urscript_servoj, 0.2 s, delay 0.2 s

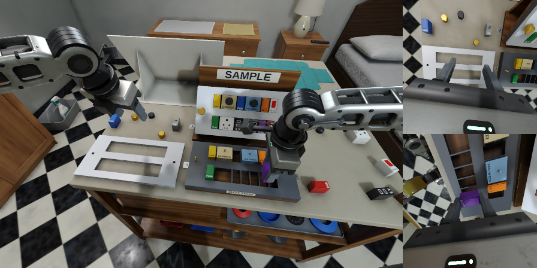R joints 85 61 -105 125 -104 76 -8, 338 -225 85, 0 0 -100, 96 -26 0, 43. L joints 91 40 -94 102 77 -71 41, 507 127 179, 31 -14 -94, -39 -92 0, 62. Torso joints 437. Base. Head -8 48. Camera 118 -11 507, 66 -9 -75, -14 -99 0
servoj([1.4754, 1.0630, -1.8303, 2.1902, -1.8122, 1.3219, -0.1408]) # right
rq_move(156) # right
servoj([1.5839, 0.7053, -1.6356, 1.7880, 1.3447, -1.2466, 0.7218]) # left
rq_move(110) # left
set_torso([0.437])
set_base([0.000, 0.000, 0.0000])
set_head([-0.1403, 0.8437])

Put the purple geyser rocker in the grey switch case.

servoj([1.4533, 1.0545, -1.8394, 2.1745, -1.8352, 1.3034, -0.1409]) # right
rq_move(179) # right
set_base([0.000, 0.000, 0.0005])
